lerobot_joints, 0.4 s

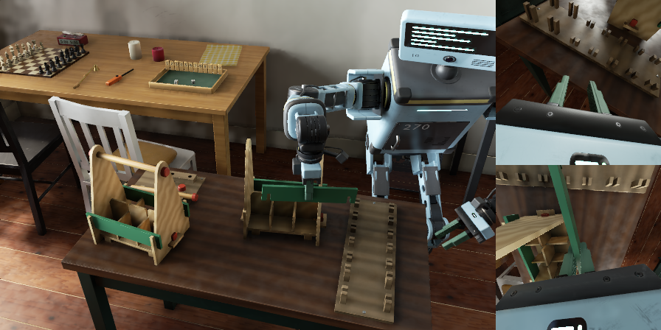R joints 144 51 -99 57 -82 104 -86, 594 -494 213, -1 2 -100, 100 3 -1, 9. L joints 112 12 -85 67 -68 44 -43, 628 -103 69, 10 -79 -61, -99 -12 0, 36. Torso joints 316. Base. Camera 1630 -624 1010, -83 -3 -56, -2 100 -2
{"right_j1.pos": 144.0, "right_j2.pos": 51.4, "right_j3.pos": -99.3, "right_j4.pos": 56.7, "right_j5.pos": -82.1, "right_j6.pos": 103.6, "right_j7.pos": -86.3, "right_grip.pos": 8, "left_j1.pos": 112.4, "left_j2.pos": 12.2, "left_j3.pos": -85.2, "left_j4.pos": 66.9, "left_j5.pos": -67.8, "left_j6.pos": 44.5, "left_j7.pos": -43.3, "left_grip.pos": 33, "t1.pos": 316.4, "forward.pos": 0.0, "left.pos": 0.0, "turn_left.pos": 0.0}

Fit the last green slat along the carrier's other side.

{"right_j1.pos": 140.0, "right_j2.pos": 58.9, "right_j3.pos": -99.8, "right_j4.pos": 55.0, "right_j5.pos": -82.0, "right_j6.pos": 99.0, "right_j7.pos": -87.7, "right_grip.pos": 0, "left_j1.pos": 112.5, "left_j2.pos": 12.3, "left_j3.pos": -85.1, "left_j4.pos": 67.0, "left_j5.pos": -67.8, "left_j6.pos": 44.5, "left_j7.pos": -43.3, "left_grip.pos": 33, "t1.pos": 316.2, "forward.pos": -0.1, "left.pos": -0.2, "turn_left.pos": 0.0}
